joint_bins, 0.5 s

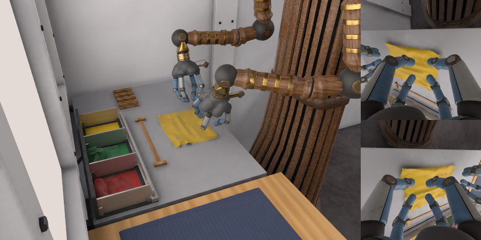R joints -10 -20 18 114 32 -97 -49, 383 -199 88, 1 44 -90, 70 64 32, 46, tips 0 -35 179, 31 0 178, 0 31 178, -32 0 178. L joints -55 -20 25 113 31 -80 -13, 382 4 88, 1 -45 -89, -71 63 -32, 52, tips 0 37 179, 35 0 179, 0 -35 178, -36 0 179. Torso joints 604. Base. Camera 867 998 794, -29 -79 -54, -94 35 -2

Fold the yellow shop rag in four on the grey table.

130 141 131 104 141 133 118 92 128 125 128 132 128 128 128 133 128 124 128 128 127 137 140 107 145 140 107 91 128 129 128 130 128 128 128 127 128 126 128 128 128 128 128 128
